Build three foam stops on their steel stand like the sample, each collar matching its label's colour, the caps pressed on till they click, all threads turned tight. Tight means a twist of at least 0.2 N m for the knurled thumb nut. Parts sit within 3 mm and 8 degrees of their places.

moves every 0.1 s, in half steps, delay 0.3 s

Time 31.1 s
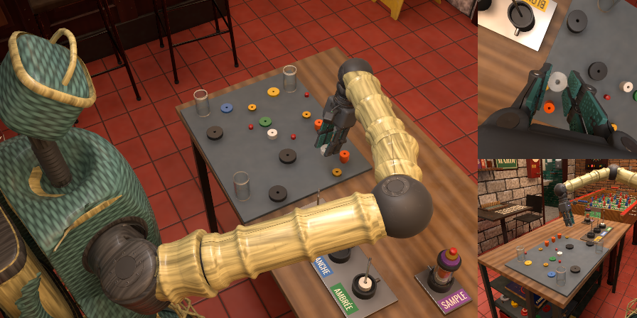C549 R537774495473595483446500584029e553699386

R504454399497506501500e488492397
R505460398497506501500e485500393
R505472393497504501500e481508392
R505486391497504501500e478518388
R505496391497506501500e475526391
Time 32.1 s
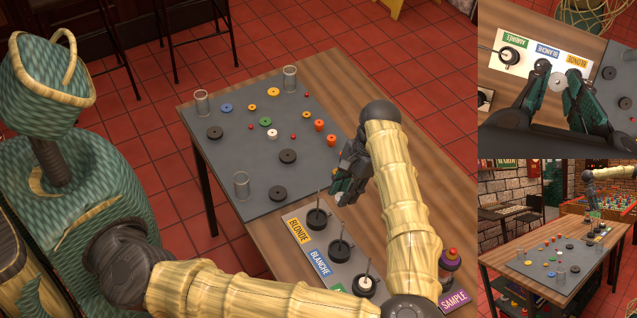C549 R539760440471595486455499589028e544703329

R500512496
R499506497
hold
hold
R499498502
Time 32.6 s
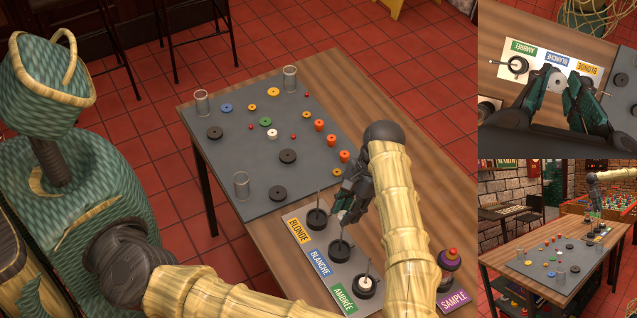C549 R539765436471595485456500590028e543706325

R499500502
R499506502
R499514502
R499524502
R499538502
R497558501
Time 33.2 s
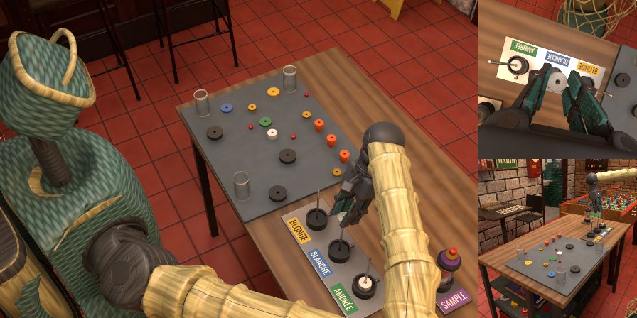C549 R539766435471595485456500590028e543706325

R499578502e507528503
R500586500
R500586500
R497576501
R497560501
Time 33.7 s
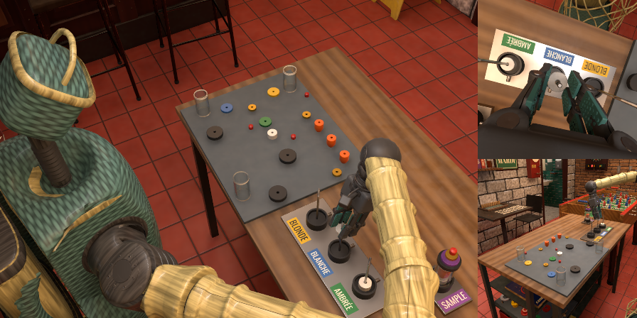C549 R539784436471594485456501590028e544712326

R500542500e504518502
R500526500
R500512500
hold
hold
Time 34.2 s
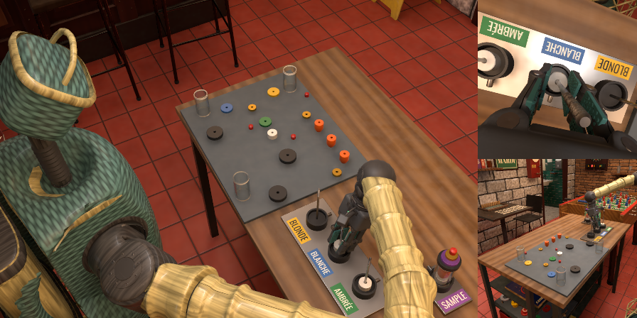C549 R539799436471595485456500590028e546716328

R497502501500500500517
hold
hold
R499500502
hold
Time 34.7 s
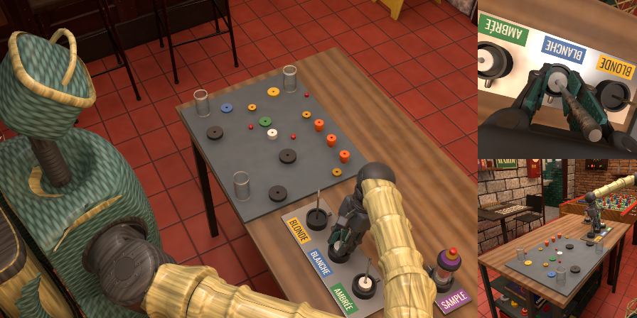C549 R539799435471595486456500590041e546716328

hold
hold
R500478500
R500452500
R497422501
R497400501e491476490
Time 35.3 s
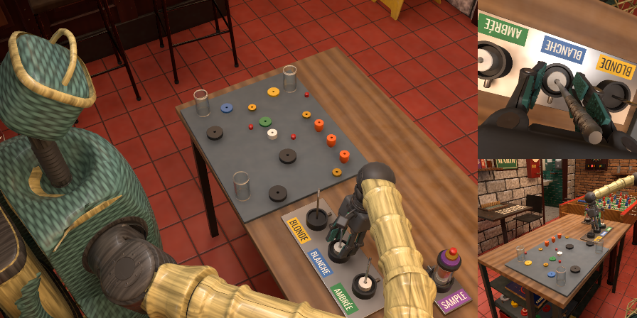C549 R539799436471595486456500590046e546715328

R499390502e491476490
R499390502499500502503e492470494
R495404507499500502503e495466507
R491420520499502502503e501468518
R481450549497504501500e513468545
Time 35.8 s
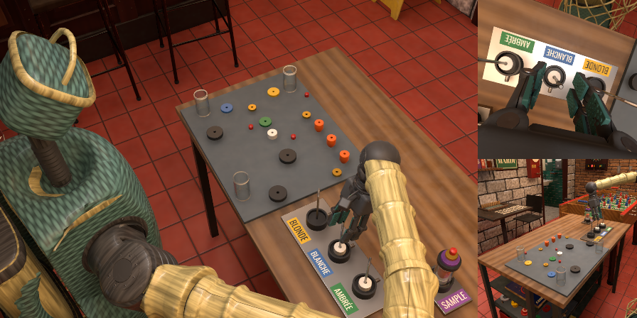C549 R539775436471595486456500590046e543708325

R471476577498506499500e522468570
R464494598500508500500e525466589
R459498604499508502500e524466597
R459498606500508500500e521470603
R460502609502508501500e518476601
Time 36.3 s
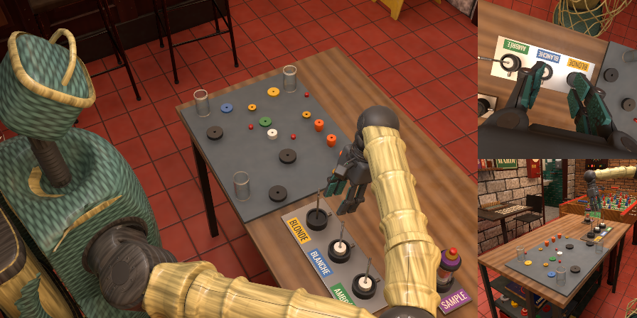C549 R534760451470595487460500592049e547699339

R461512607502508501500e514482600
R460524603502510501500e511490601
R462536599502510501500e509500600
R465544598503508499500e506504598
R465550598503508499500e503508599
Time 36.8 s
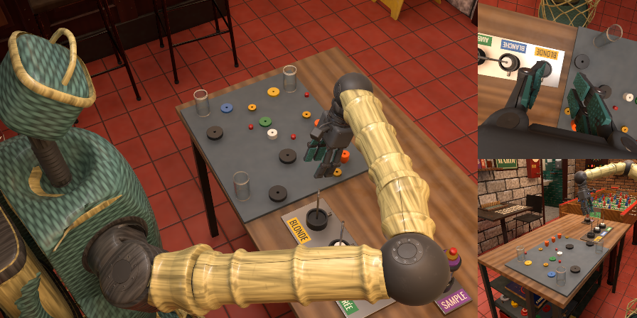C549 R524761477469594488466501594049e551693367

R465550598502510501500e499510598
R463550597502510501500e497516599
R463550597503510499500e493520597
R465550598503508499500e489520597
R465550596502508501500e485522596
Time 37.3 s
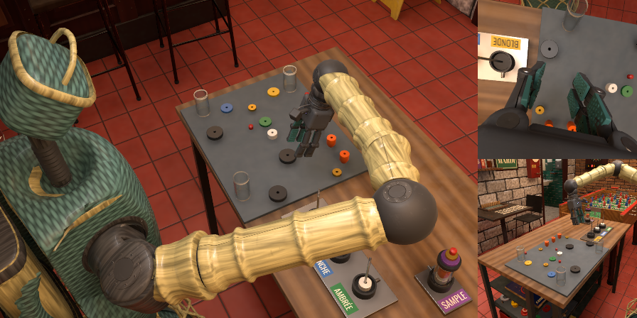C549 R515773503468594491474501597049e552695395

R463550595502510501500e482530597
R464550593503510499500e479532595
R467546586503510499500e477528584
R473542573503508499500e478526571
R482532553503508499500e483518549
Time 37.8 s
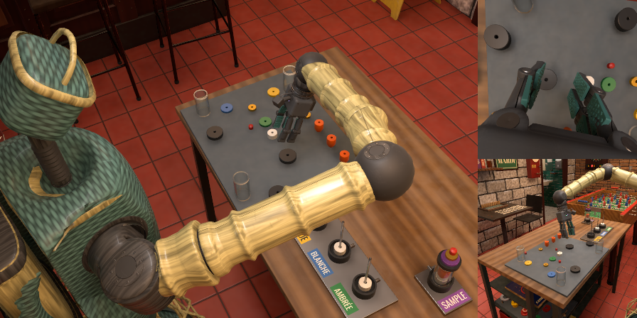C549 R505786530467594493482501598049e547702423

R488526532501508498500e489514530
R495518517
R496512509
hold
hold
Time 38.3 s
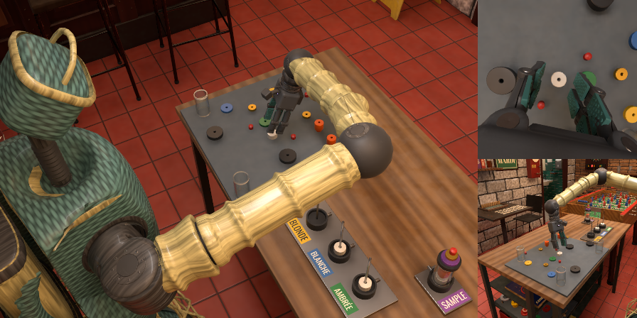C549 R499796545468595496489501599049e543707435

R500500500
hold
hold
hold
hold
R501500498
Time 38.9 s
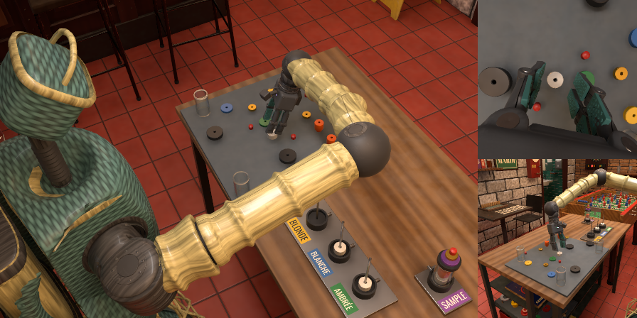C549 R499797546468595496489500599049e543707436

hold
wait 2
R500516500
R501532498
R501536498
R500528500
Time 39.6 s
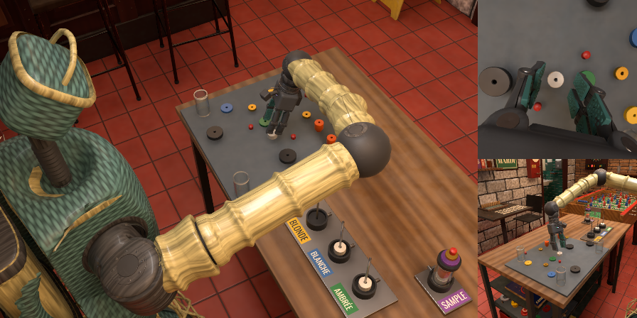C549 R499797546468595496489500599049e543708436

R498518499502500501500e504518500
R498510499
hold
R500502500
R499500502500500500471
